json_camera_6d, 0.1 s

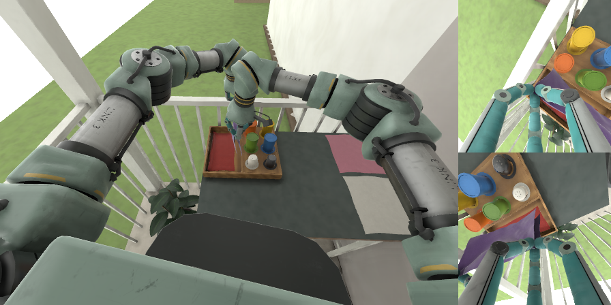R 28 -68 626, -10 54 84, -88 35 -33, 2, tips 0 -9 145, 7 4 144, -9 5 144. L 35 -242 760, 11 22 97, 86 47 -21, 3, tips 0 10 145, 9 -5 146, -7 -4 145. Base. Head 12 52. Camera 707, 0 -62 -79
{"right": {"position": [0.028, -0.068, 0.626], "rotation": [0.467, 0.766, -0.441, -0.879, 0.349, -0.325], "gripper": 0.002, "thumb": [0.000, -0.009, 0.145], "index": [0.007, 0.004, 0.144], "middle": [-0.009, 0.005, 0.144]}, "left": {"position": [0.035, -0.242, 0.760], "rotation": [0.499, -0.855, 0.137, 0.859, 0.469, -0.206], "gripper": 0.003, "thumb": [0.000, 0.010, 0.145], "index": [0.009, -0.005, 0.146], "middle": [-0.007, -0.004, 0.145]}, "base": [0.000, 0.000, 0.000], "head": [0.201, 0.901]}

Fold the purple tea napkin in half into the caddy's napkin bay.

{"right": {"position": [0.029, -0.060, 0.637], "rotation": [0.467, 0.766, -0.441, -0.879, 0.349, -0.325], "gripper": 0.000, "thumb": [0.000, 0.000, 0.140], "index": [-0.004, -0.002, 0.137], "middle": [0.003, -0.002, 0.137]}, "left": {"position": [0.037, -0.233, 0.773], "rotation": [0.499, -0.856, 0.136, 0.859, 0.469, -0.206], "gripper": 0.000, "thumb": [0.000, 0.000, 0.140], "index": [-0.007, 0.004, 0.136], "middle": [0.007, 0.004, 0.136]}, "base": [0.000, 0.000, 0.000], "head": [0.203, 0.901]}
